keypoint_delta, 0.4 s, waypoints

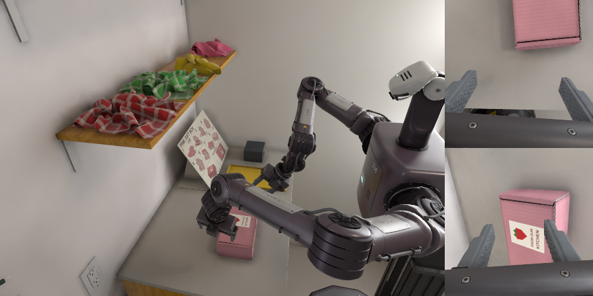R 117 739 850, -61 78 13, 76 62 -16, 59. L -50 699 610, -5 93 37, 92 19 -36, 100. Base. Camera 911, -2 53 85, 100 5 0

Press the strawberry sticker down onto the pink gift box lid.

R518469547509519497537514490 L500500500500500501500500501 B500500500
